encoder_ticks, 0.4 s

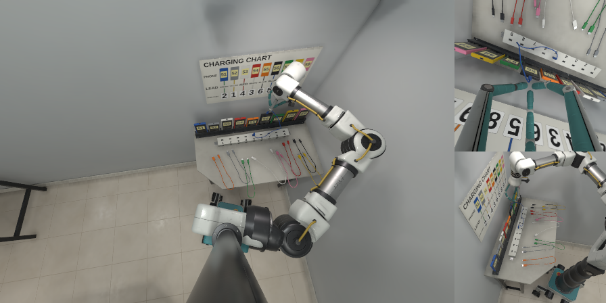R joints 104 35 -98 95 95 -80 -42, 669 -126 263, 17 8 -98, -20 98 5, 10, tips 0 -13 197, 9 6 197, -9 5 197. Torso joints 432. Base. Camera 40 5 1081, 35 7 -93, 20 -98 0
3234,2449,929,3126,3129,1138,1571,10,0,-13,197,9,6,197,-9,5,197,432,0,0,2048

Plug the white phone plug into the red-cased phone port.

3261,2607,908,3366,3111,1144,1652,15,0,-16,199,14,8,200,-14,8,199,432,0,0,2048
